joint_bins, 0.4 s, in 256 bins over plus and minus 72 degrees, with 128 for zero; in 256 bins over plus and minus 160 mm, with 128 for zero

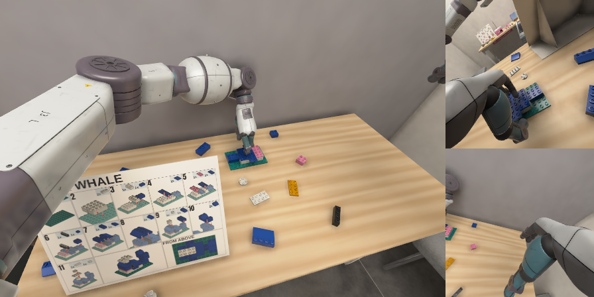R joints 90 69 -29 118 -109 95 -144, 654 -397 405, 0 0 -100, 100 0 0, 119, tips 21 -14 152, 30 130 154, 6 130 155. L joints 115 17 -105 57 129 -90 -119, 775 36 50, 0 -1 -100, 90 44 -1, 38, tips 22 -17 143, 23 -98 144, 9 -54 92. Torso joints 403. Base. Head 11 46. Camera 225 15 595, 68 13 -72, 19 -98 0

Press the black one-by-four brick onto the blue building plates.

128 128 128 128 128 128 128 255 128 128 128 128 128 128 128 128 128 130 129 130 130 128 127 130 83 128 128 128 128 128 128 128 128 128 128 128 128 128 128 128
